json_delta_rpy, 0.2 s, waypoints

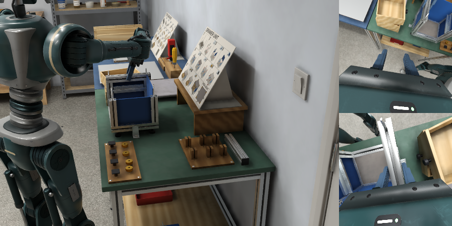R 544 -40 1015, -25 24 -94, 71 71 -1, 35. L 354 323 1151, 50 -41 -76, -64 -77 0, 46. Base. Camera -870 -1246 1641, 75 52 -41, 56 -83 -2

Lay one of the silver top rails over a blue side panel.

{"right": {"position": {"x": -0.2, "y": -0.1, "z": 0.2}, "rotation": {"roll": -0.1, "pitch": 0.0, "yaw": 0.0}, "grip": 0.45}, "base": {"forward": 0.0, "left": -0.1, "turn_left": 0.0}}
